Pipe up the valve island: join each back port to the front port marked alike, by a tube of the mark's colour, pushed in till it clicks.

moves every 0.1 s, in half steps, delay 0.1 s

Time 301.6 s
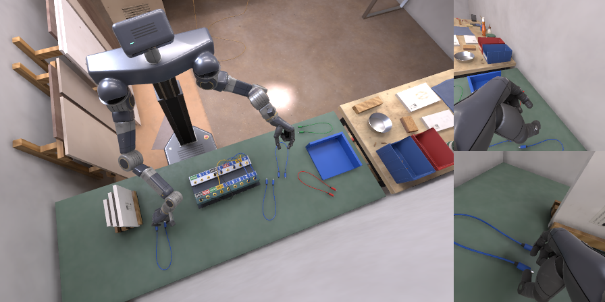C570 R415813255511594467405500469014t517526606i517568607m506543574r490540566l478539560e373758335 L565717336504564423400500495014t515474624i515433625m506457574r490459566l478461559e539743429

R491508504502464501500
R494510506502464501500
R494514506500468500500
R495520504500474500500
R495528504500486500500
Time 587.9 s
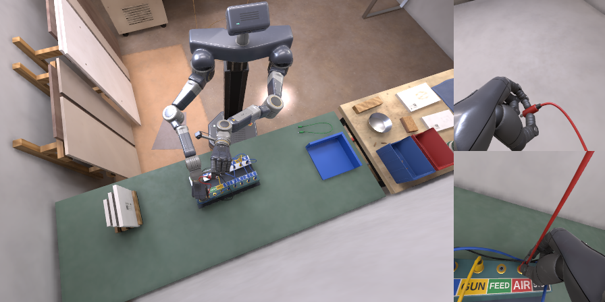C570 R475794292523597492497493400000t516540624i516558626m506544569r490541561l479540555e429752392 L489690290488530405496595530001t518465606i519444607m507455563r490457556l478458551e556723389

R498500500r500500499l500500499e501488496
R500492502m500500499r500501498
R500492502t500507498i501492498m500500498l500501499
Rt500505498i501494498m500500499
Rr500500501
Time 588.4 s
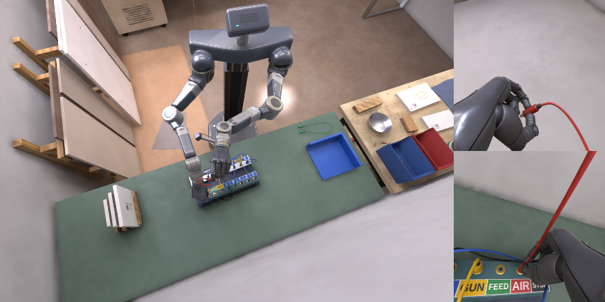C570 R475793292522597495497495400000t515539625i516557626m506544567r490542559l478540554e429750391 L489691289488530405497595531001t518465606i519444607m507455563r490457556l478458551e556723389

Rt500505499i500495499m500500502l501499501
Rt500504499i500496499r500499502l501499502
Rt500505499i500495499m500500502
Rt500503499i501496499m500500502r500499502
Rt500497499i500502499m500500502l500500502
Rt500490499i499508499m500499504r499500502
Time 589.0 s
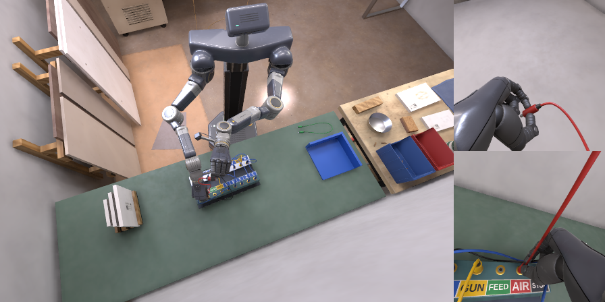C570 R475793292522597495497495400000t515539625i516557626m506544569r491541561l479540556e429750391 L489690289488530405497595530001t518465606i519444607m507455563r490457556l478458551e556723389

Rt500488499i499510499m500499504r499500502
Rt500490500r500500502l500500502
Rm500500502r500500502
Rr500500502
Rl500499501
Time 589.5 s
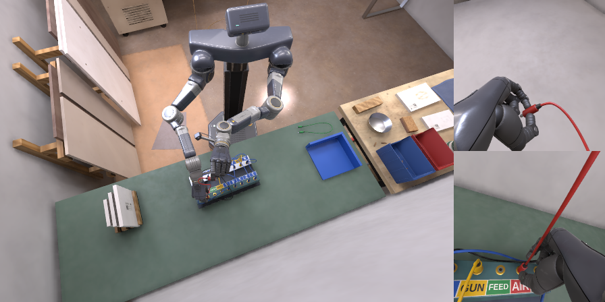C570 R475793292522597494497495400014t515526624i515567625m507543574r490541565l479540559e429749391 L489690289488530405497595530001t518465606i519444607m507455563r490457556l478458551e556723389

L502504509
L507514516499500504500
L517534526498502510500
L528558541498504516500
R496496501 L535578553496506526500
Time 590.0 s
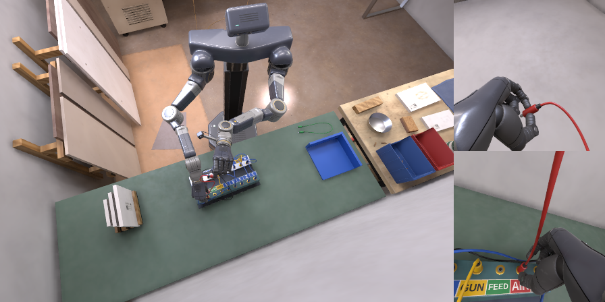C570 R475793292522597495497495400015t515526624i515568625m507543574r490541566l478539559e429750391 L492698295484528405490595530001t518465606i519444607m507455563r490457556l478458551e565730387

R491490502 L540598558494506534500e568582497
R479476503498500498500 L539610556494506538500e556586504
R464456504499500494500 L532618550496508538500e544594514
R453434508497500487500 L525622543496508538500e528594521
R449416515493498476500 L519626535494506538500e514592528
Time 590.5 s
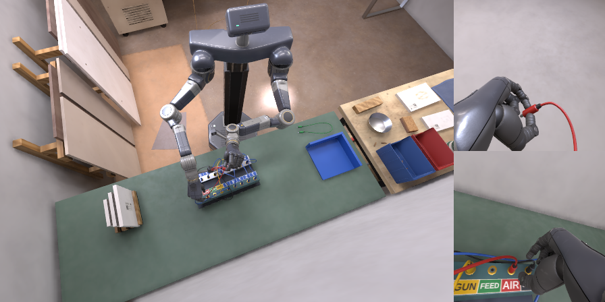C570 R469783292527596493496494400015t515526624i515568625m507543574r490541566l478539559e424747394 L502727309471515406460588527001t518465606i519444607m507455563r490457556l478458551e580754389

R457406527489496465500 L513622525494506536500e502578527
R473398537486496454500 L508612518495506530500
R502402548485496447500 L504588511498504520500
R530412556483496447500e471544545 L501558506499502512500
R556428560483496447500e482554543 L500530502499502506500
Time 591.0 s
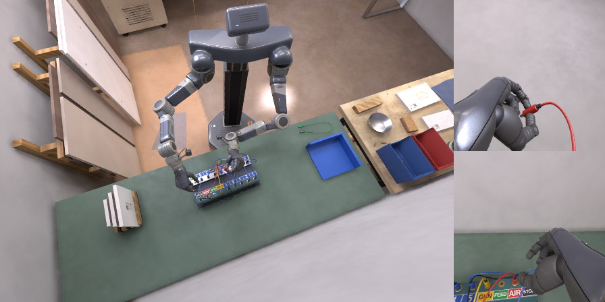C570 R466758301561578484495484401015t515526624i515568625m507543574r490541566l478539559e415751403 L504752313464504407442577526001t518465606i519444607m507455563r490457556l478458551e579769395

R576446564485494447500
R582466562487494450500
R578486554489496459500
R561498540491498469500e519556525
R541504528494498482500
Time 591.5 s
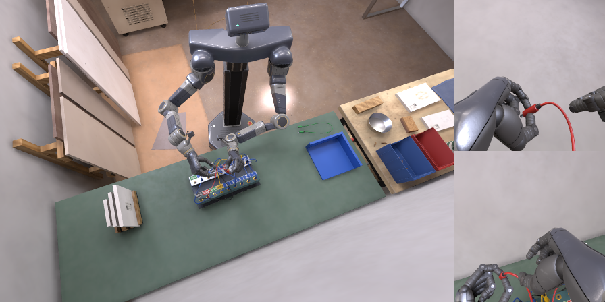C570 R487747317588542479489474404015t515526624i515568625m507543574r490541566l478539559e415770414 L505755313463503407441577526001t518465606i519444607m507455563r490457556l478458551e579770396

R521506515498498491500
R507504506
hold
hold
hold
R503502503
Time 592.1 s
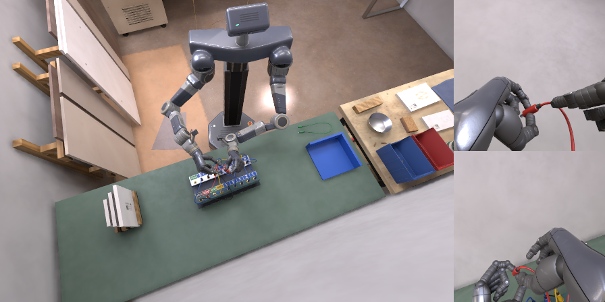C570 R492747319591536479489473404015t515526624i515568625m507543574r490541566l478539559e417775416 L505755313463503407441577526001t518465606i519444607m507455563r490457556l478458551e579770396

R512506503
R518510500498502500500
R523510499
R521508499
R517506498
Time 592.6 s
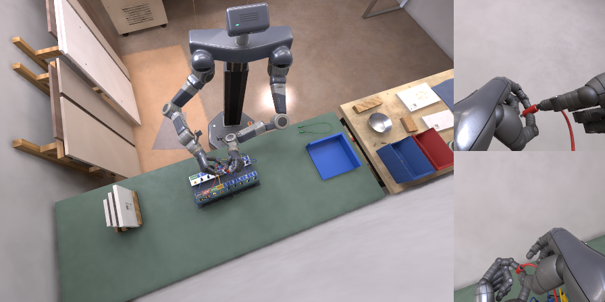C570 R497749318591536478488473405015t515526624i515568625m507543574r490541566l478539559e419776415 L505755313463503407441577526001t518465606i519444607m507455563r490457556l478458551e579770396

R513506499
R508504500
L497500503
Rm499501500
hold
hold
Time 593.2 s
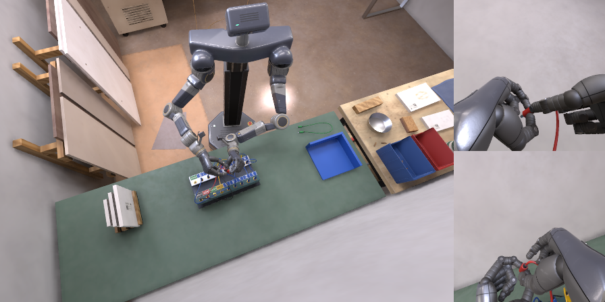C570 R500750318591536478488473405015t515526624i515568625m506543574r490541566l478539559e420776414 L505755313463503407441576526001t518465606i519444607m507455563r490457556l478458551e579770396

R500500502t500504500i500496500
R502500502
Rt500504500i500496500
R499500504t500504500i500496500
Ri500496500
Rt500503500i500496500
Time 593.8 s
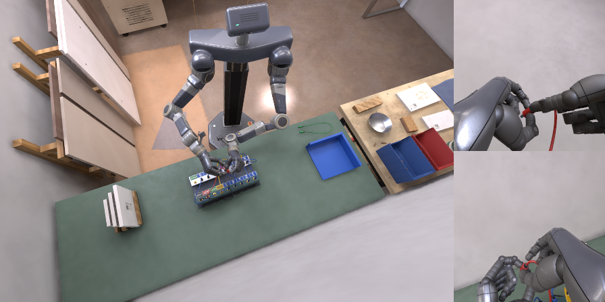C570 R500750318591536478488473405008t515530624i515564625m506544574r490541566l478539559e420776414 L505755313463503407441576526001t518465606i519444607m507455563r490457556l478458551e579770396

Rt500504500i500495500 Lt503485491
Ri501495500
Rt500504500
Rt500502500i500499500
Rt500504499i500495498m501500500
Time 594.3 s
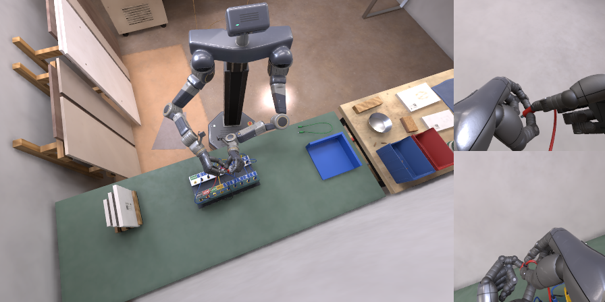C570 R500750318591536478488473405000t515535624i516558626m506544574r490541566l478539559e420776414 L505755313463503407441577526001t519465606i519444607m507455563r490457556l478458551e579770396

Rt500506498i501491497m501500497r500500497l501501498
Rt500505498i501493498
Rm500500497r500500497l501500497
Ri501494498m500500497r500500497l500500498
Rm500500497l500500498
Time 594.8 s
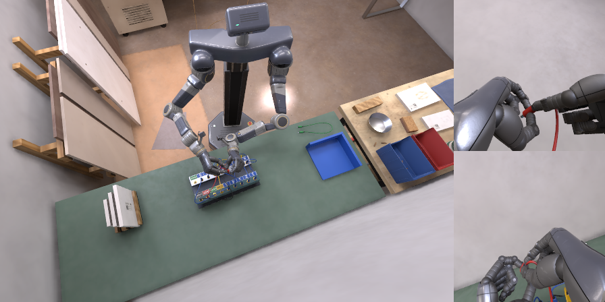C570 R500750318591536478488473405000t515537624i516556625m507544571r490541563l479539557e420776414 L505755313463503407441577526001t519465605i519444607m507455563r490457556l478458551e579770396

Ri501493498m500500497r500500497l500500498
Rt501506499m500500497l501501498 Lt502489495i502512493
Rm500500497r500501497l501501498 Lt500496498i500504498
Ri501493498m500500497l500501498 Lt500501500i500499500
Rt500507498i501492497 Lt500502500i500498500
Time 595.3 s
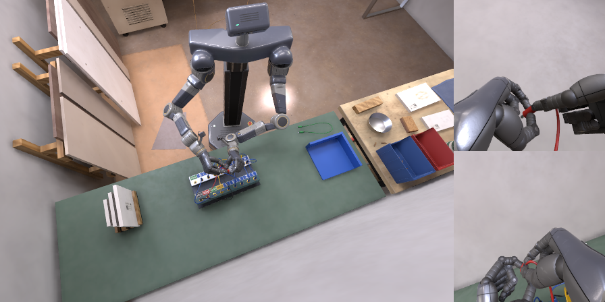C570 R500750318591536478488473405000t515537624i516556625m507544567r490541559l479540554e420776414 L505755313463503407441577526001t519466606i519444607m507455563r490457556l478458551e579770396

Rm500500498r500501498l500501498 Lt500503500i500497500
Ri501491497 Lt500504500i500497500
Rt501507498r500501499 Lt499509501i499490500m500501505r500501502l500501501
Rt501505498i501494498 Lt499506501i499492500m500500506r500502506l501502505
Rm500500501r500500501l500499501 Lt499503500m500500506r500501505l500501504
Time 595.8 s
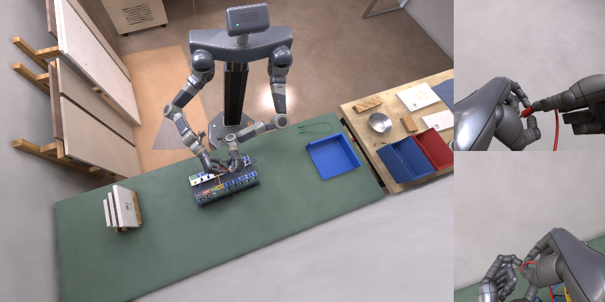C570 R500751318591536478488473405000t515537624i516555625m507544564r490542557l479542552e420776414 L505755313463503407441577526009t519471606i518438608m507455564r490457557l478459551e579770396

Lm500500506r500501503l500501503
Rm500500502 Lt499499500r500500502l500500502
Lm500501504r500500502
L499500504r500500502
L504502509r500500502l500500502
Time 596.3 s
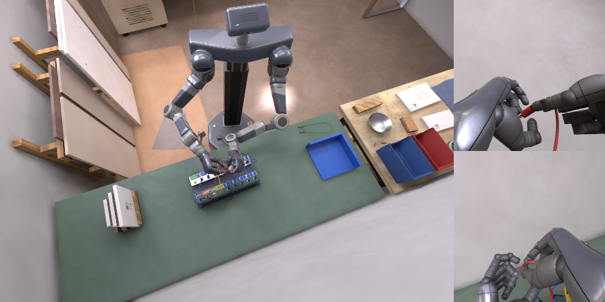C570 R500751318591536478488473405000t515536624i516555625m507544566r490542558l478541552e420776414 L505755313463503407441577526014t517474606i518432608m507456573r490459563l478460557e579770396

L511504517r500500502
L517504526
L520506529r500501501l501500501
L519506527r500501501
L512504519
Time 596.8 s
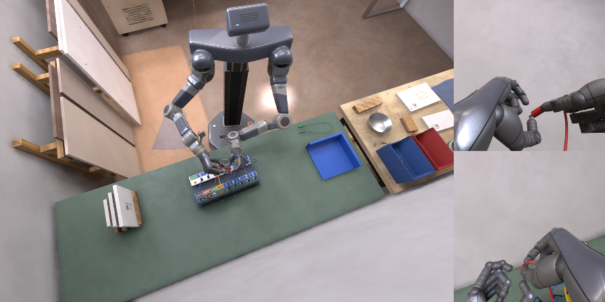C570 R500750318591536478488473405000t515536624i516555625m507544566r490542558l478541552e420776414 L509756318464503407441577526014t517474607i518432608m507456574r490459565l478460559e585774398

L504502511l500501501
hold
L498500502
hold
hold
hold
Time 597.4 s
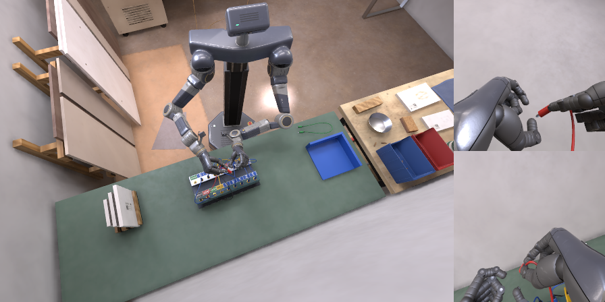C570 R500750318591536478488473405000t515536624i516555625m507544566r490542558l478541552e420776414 L511757320463503407441577526014t517474607i518432608m507456574r490460566l478461560e586774399

L503486503502500500500
L511472505502498502500e513490495
L531454509505496505500e527488498
L552440516510494508500e540490505
L577436521516490512500e552494514
